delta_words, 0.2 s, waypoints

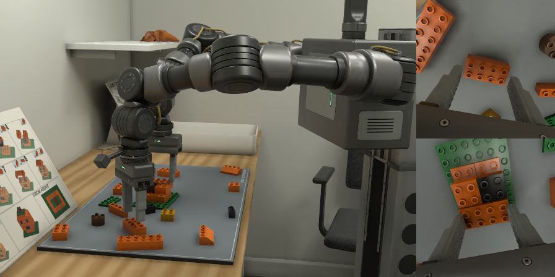R -124 392 1364, 0 100 0, -97 0 24, 57. L -162 403 1113, 0 100 0, -52 0 85, 62. Base. Camera 1242, 0 20 98, 100 -2 0

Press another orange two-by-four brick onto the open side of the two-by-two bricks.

R right 1 down 2 tipaway 0 close 10 L right 0
